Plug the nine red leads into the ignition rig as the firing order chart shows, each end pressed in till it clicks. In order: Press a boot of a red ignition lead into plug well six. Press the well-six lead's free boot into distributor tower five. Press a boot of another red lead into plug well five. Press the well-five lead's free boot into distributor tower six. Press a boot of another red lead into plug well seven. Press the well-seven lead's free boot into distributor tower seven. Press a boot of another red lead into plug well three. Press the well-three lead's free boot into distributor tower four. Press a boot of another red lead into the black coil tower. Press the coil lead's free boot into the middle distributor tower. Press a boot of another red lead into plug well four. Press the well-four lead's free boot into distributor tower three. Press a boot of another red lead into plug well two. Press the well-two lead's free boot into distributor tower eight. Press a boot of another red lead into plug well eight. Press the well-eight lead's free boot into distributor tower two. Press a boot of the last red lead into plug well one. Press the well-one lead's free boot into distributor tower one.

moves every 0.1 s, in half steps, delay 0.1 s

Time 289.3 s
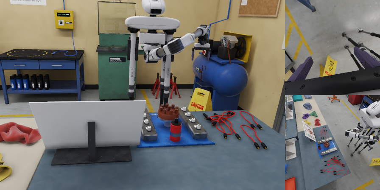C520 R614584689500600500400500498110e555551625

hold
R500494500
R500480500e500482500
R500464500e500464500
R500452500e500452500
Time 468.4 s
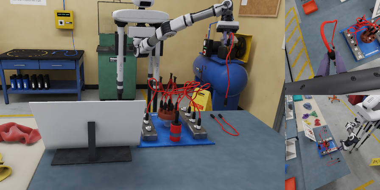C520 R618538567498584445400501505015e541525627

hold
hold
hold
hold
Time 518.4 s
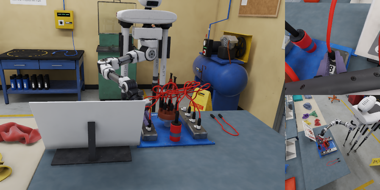C520 R513632500547566441421500438016e440587613

hold
hold
R500496502500500500510
hold
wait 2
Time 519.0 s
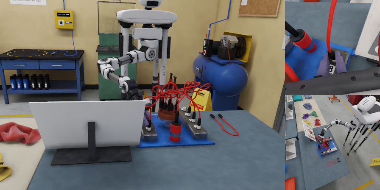C520 R513632500546566441421500438016e440587613

hold
hold
R493490509
R476470528
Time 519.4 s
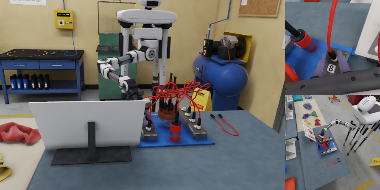C520 R513631501547566441421500438026e440586613

R457444545504500504500
R439422554511500509500e463434543
R437418550515500513500
R443428540515500513500
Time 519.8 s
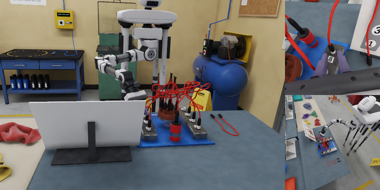C520 R505621509544569443421500438026e434579621

R460452525511500507500
R481478511506500504500
R496496502
hold
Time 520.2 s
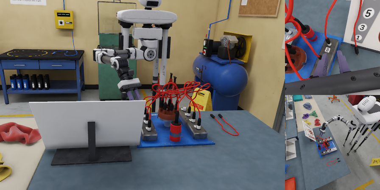C520 R496610515540576448421500439026e431570625

hold
R480524471511502513506
R460550441522502529500e549470423
R444570417533504542500e579466391
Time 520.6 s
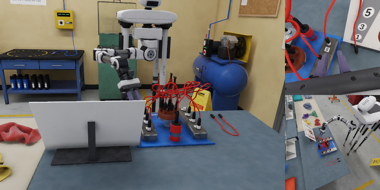C520 R495612513537579450421499439026e432569622

R438576412537504550500e606474377
R445582423537504552500e624488378
R458584443533502546500
R478574469522502531500
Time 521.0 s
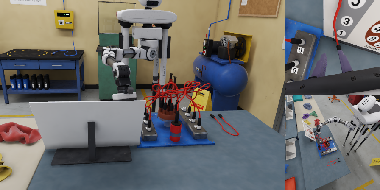C520 R483629495505597475422488439032e459566594

R491562489509500515500
R496536500
R498514500500500504500
hold
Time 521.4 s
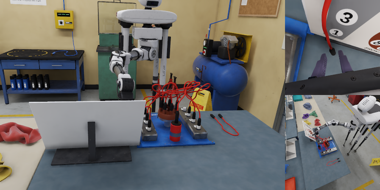C520 R481640492495598482423485438032e464570590

hold
R498522498500504502500
R496542494502508502500
R496546494502506502500
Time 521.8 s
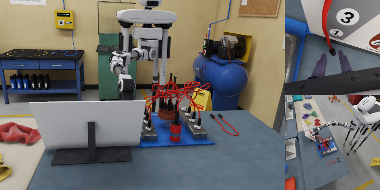C520 R481641492494598482423484439032e465571589

R498534496
R498518498
R498506500
hold
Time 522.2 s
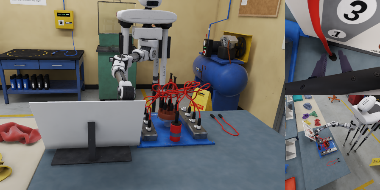C520 R480649491493598484421484441032e468575588

R500500500500500500468
hold
hold
hold
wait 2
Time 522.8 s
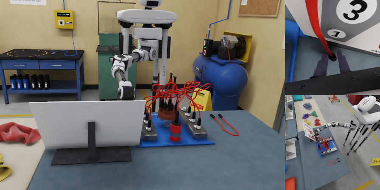C520 R480649491493598483421484441019e468575588

R500498500
R500486500e498484502
R500470500
R498452500
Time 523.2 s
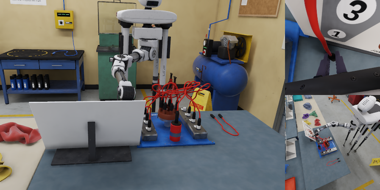C520 R480648491493598483421484441016e467574588

R498444500
R500460500
hold
hold
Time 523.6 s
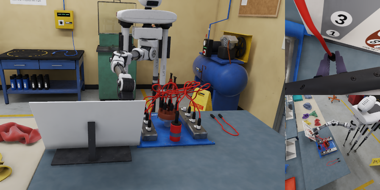C520 R480638491492598483421484441016e466569589

hold
hold
R505464510500500498500
R512426525498500494500e464452524
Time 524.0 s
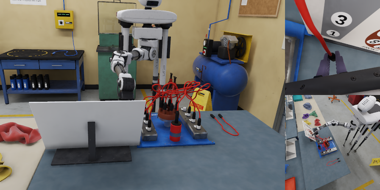C520 R480638491493598484421484441016e466569589

R521400547495502490500e441434546
R528400566493504488500e430434561
R535400578491504487500e430440565
R539404582491504487500e436444570
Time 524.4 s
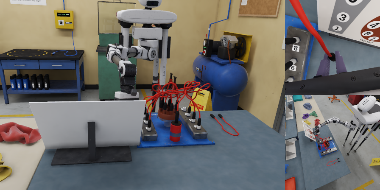C520 R484621500498598480420486442016e456558597

R548410585491506487500e448446568
R556418587491510487500e456448567
R568432590489516487500e466452560
R578446589489522487500e475460550
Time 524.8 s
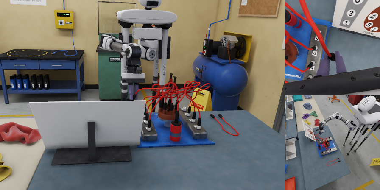C520 R494602517505596472416489447016e444546611

R590466588489528487500e484486529
R600482586489532489500e493498511
R606500581487536491500e507510486
R607510577487540491500e526498468
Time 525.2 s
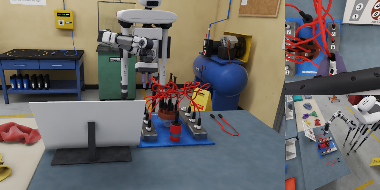C520 R511594535506593463407492465016e441542618

R609518575487542493500e542510443
R609522571488542495500e563506426
R610530555482544495500
R600534529476544496500e608512407
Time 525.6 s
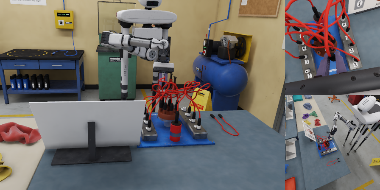C520 R534597551498589454400495494016e449543607

R565538480470534498500e583530426
R522542438468520500500
R498544440476510500500
R496544466486502497500
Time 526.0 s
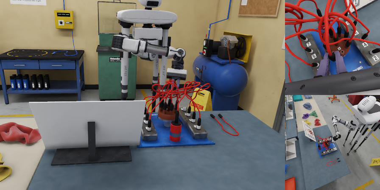C520 R548605548486578439402498519016e466546592

R497530488
hold
hold
hold
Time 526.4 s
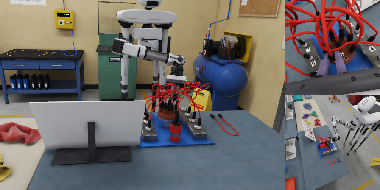C520 R547611544487574434402500520016e467551591

R500500498
hold
R500506500498500502500
R498516502494500502500
R498522502492500503500e508502495
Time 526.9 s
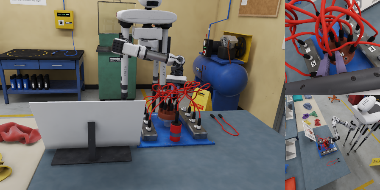C520 R547612544486574434402500520016e467551591

R498518500
R500516500
R500522500
R500528500
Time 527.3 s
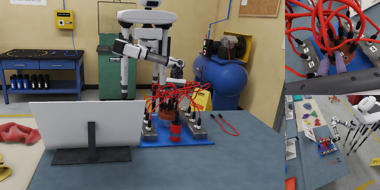C520 R547615544485571431402499520016e468552590

R500538498
R498534494
hold
R500514496
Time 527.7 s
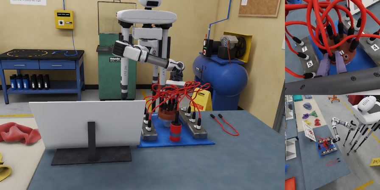C520 R547619544485571431402500520016e468554589

R500504498
R500498500e500490502
hold
hold
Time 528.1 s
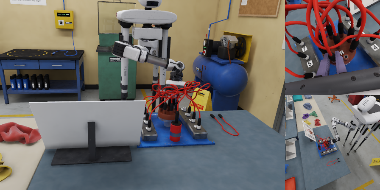C520 R547619544486571431402499520016e468554589

R500498500500500500510
R500498500500500500509
hold
hold
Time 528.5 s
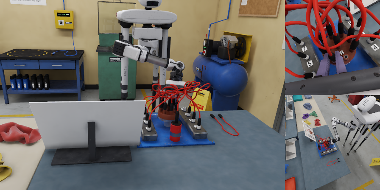C520 R547619544486571432402500520017e468553589

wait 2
R500498502
R503480518
R509460540504500500500
R524446559520494497500
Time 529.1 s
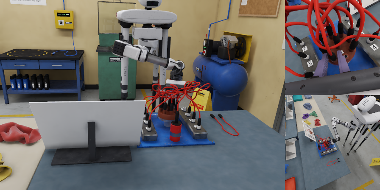C520 R547617545486571432402500520025e468553590

R544448565540490493500e508480501
R572480557554486492500e535504482
R599520544562484494507e563536460
R613544535566484494500e587554452
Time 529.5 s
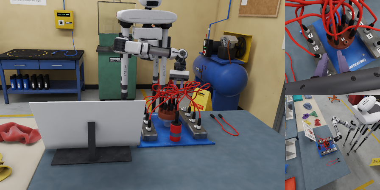C520 R556608558492586449401499514025e470550589

R614548533566484496500e595558456
R612546533564482498500
R613546535564482500500
R612546533564484502500
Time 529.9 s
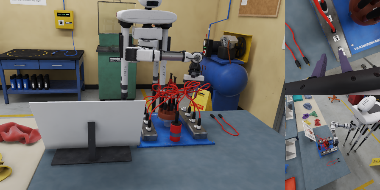C520 R579617565498600493400499501032e490562580

R612546533564484502500
R606544531560486504500e647558506
R600544527557486506500e658546522
R580548521549488507500
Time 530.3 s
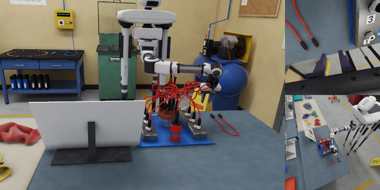C520 R602627572495592539401499489032e520576578

R557556516541490507500
R535560510530492506500
R516558505518496503500
R502546500508498501500
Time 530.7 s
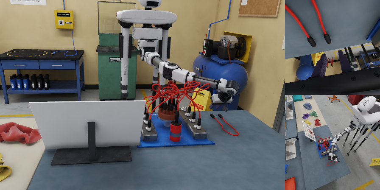C520 R616638576486575565402499480032e548585586

R498524496
hold
hold
hold
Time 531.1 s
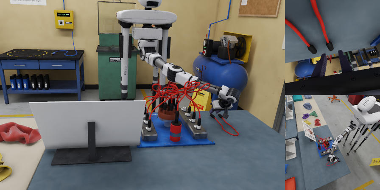C520 R616644576485572567402500479032e553588589

R501520508496502498500
R503540516492502499500
R501544514494502498500
R501532508498500498468
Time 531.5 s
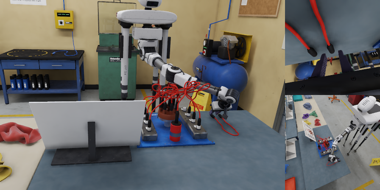C520 R616648577486574565402500480032e550590588

R498518502500500500500
hold
hold
hold
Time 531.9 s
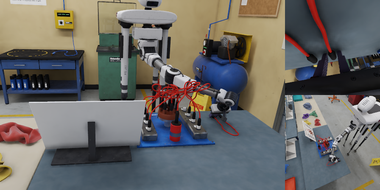C520 R617652578487575565402500480018e549592589

hold
R496498500
R486468501496502498500e462480476
R474438500490502497500
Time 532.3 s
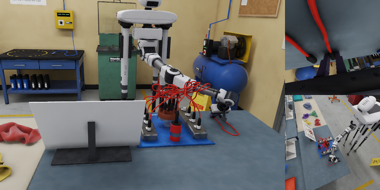C520 R616651578487575565402500480016e549592588

R448432497480504495500
R426450499472506496500
R408462498466508494500e350468468
R392466497459508493500e338460481
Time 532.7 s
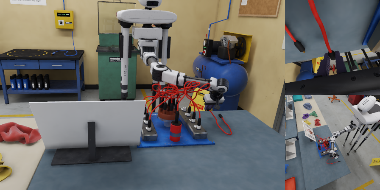C520 R604639578491585551401500483016e528586580

R378466498455508493500e333454495
R372468498453508493500e340452511
R373468496452508495500e345452526
R373466494450510497500e356446538
